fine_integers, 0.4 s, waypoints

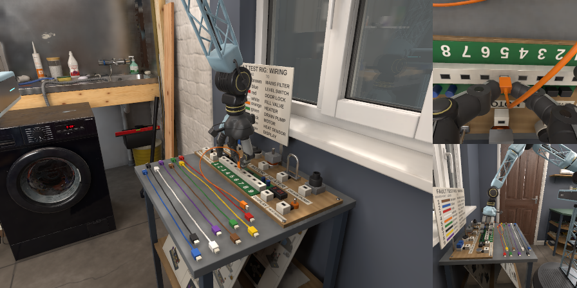R 777 -6 68, 14 6 -99, -4 100 5, 9, tips 0 -17 174, 30 94 176, 0 16 178, -30 94 177. Base. Camera 354 -707 447, 40 84 -36, 90 -44 -2
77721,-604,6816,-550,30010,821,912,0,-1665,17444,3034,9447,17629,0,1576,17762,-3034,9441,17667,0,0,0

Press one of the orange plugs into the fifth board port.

77643,-629,5579,-550,30029,820,0,0,163,16614,3034,9627,17570,0,-1625,16069,-3034,9432,17675,21,0,9
